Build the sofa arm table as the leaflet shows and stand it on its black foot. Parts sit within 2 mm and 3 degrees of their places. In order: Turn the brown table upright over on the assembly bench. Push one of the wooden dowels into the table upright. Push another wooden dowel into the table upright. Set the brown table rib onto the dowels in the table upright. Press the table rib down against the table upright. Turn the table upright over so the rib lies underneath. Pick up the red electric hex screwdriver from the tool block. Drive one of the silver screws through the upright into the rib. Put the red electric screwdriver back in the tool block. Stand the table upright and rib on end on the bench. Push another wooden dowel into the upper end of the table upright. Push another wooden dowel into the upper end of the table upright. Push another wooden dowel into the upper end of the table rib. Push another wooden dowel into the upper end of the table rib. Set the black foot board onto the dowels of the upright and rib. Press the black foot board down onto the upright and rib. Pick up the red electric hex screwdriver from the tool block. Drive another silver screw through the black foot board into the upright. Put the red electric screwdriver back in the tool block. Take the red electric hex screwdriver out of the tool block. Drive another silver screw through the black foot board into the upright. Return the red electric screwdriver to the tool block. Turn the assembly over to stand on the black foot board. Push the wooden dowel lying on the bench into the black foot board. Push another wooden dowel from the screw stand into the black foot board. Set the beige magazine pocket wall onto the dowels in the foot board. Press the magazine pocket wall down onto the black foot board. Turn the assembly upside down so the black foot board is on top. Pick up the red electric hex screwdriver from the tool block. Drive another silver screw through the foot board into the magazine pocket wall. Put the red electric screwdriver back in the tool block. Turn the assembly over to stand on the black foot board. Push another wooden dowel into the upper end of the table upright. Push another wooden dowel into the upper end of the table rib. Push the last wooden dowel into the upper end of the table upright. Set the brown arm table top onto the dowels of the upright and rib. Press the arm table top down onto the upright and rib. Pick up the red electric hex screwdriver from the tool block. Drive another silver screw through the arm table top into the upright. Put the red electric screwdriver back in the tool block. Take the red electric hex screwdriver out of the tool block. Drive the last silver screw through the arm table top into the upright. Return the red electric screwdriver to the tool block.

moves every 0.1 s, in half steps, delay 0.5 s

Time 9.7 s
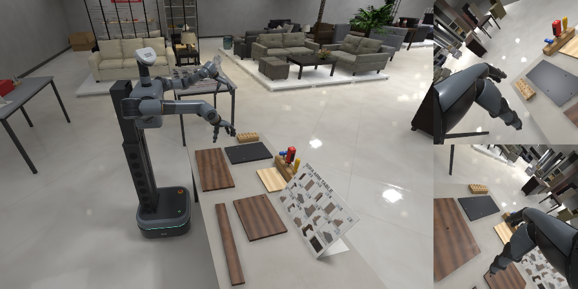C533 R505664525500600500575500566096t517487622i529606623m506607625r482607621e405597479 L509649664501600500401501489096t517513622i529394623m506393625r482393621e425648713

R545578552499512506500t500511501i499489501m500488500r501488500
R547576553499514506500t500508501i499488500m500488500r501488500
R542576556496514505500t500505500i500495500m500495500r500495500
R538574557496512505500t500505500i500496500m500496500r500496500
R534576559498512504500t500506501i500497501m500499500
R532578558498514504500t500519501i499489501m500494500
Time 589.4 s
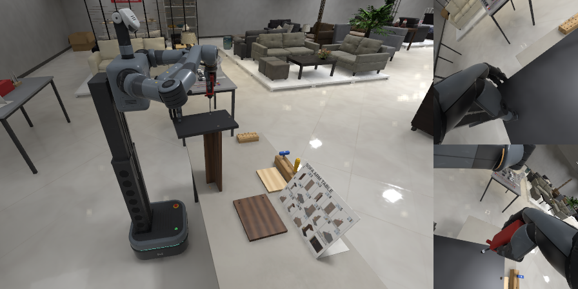C533 R486600559498600499501501600035t516521623i526572624m506574624r486565621e459571454 L442642543509597477532476408073t516498624i528409624m506409624r483409621e457571613

Rr498497499
R502512500r498497499
Rr498497499
Rr498497499
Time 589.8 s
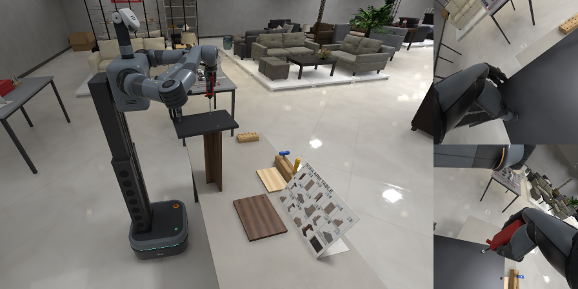C533 R486600559499600499501501600035t516521623i526572624m506574624r486566621e459571454 L442642543509597477532476408073t516498624i528409624m506409624r483409621e457571613

Rr498497499
Rr498497499
R502510500r498497500
Rr498497500
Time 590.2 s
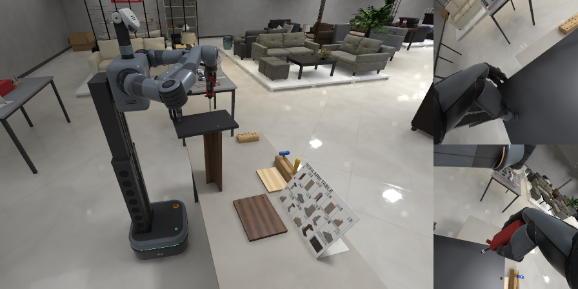C533 R486601559499600499501501600035t516521623i526572624m506574624r486566621e459571454 L442642543509597477532476408073t516498624i528409624m506409624r483409621e457571613

Rr498497500
R502510500t513547478r498501500
R502512500r497502500
Rr497501500
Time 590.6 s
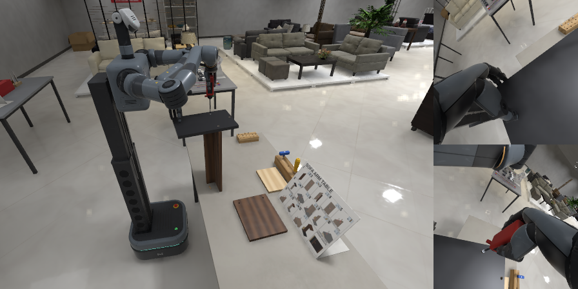C533 R486601559498600499501501600035t516521623i526572624m506574624r486565621e459571454 L442642543509597477532476408073t516498624i528409624m506409624r483409621e457571613

Rr498496499
R502512500r498496499
R502512500r498496499
Rr498498500
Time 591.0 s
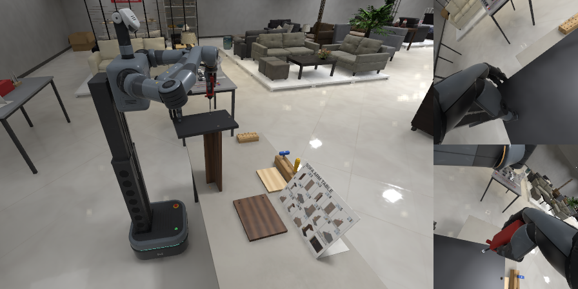C533 R486601559498600499501501600035t516521623i526572624m506574624r486566621e459571454 L442642543509597477532476408073t516498624i528409624m506409624r483409621e457571613

R502512500r498498500
R502512500t514548478r498498500
Rr498500500
R502512498r498500500
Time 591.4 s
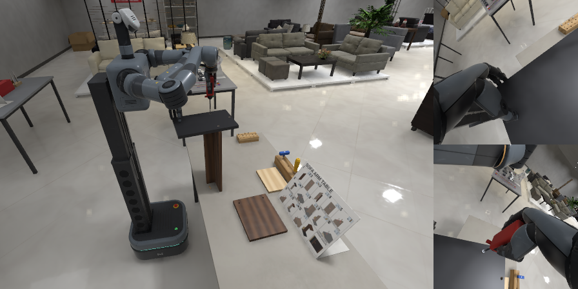C533 R486601559499600499501501600035t516521623i526572624m506574624r486565621e459572454 L442642543509597477532476408073t516498624i528409624m506409624r483409621e457571613

R502512498r498500500
R502514500r498498500
Rr498498500
Rr498499500
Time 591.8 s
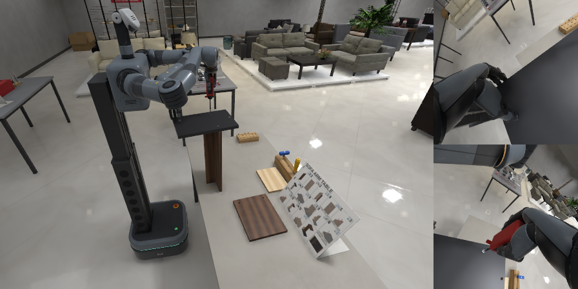C533 R486602559499600499500501600035t515521623i526572624m506574624r486565621e459572454 L442642543509597477532476408073t516498624i528409624m506409624r483409621e457571613

Rr497501500
R502514498r497501500
Rt515548478r498499500
Rr498496499 Li500501501
